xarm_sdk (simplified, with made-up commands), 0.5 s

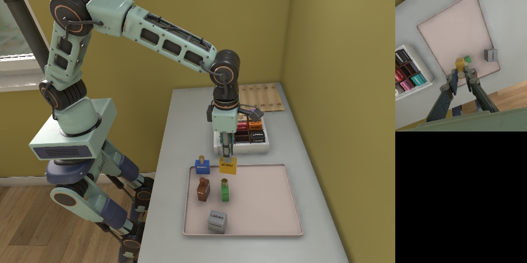R 560 -171 1020, 0 0 -100, -19 -98 0, 19. Base. Camera 548 -723 1589, -10 75 -65, 99 4 -10
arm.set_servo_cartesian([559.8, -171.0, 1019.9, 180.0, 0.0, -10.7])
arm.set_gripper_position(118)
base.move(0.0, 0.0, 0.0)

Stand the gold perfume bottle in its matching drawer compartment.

arm.set_servo_cartesian([622.5, -38.9, 1023.9, 180.2, -0.3, -3.1])
arm.set_gripper_position(90)
base.move(-0.1, 0.0, 0.0)
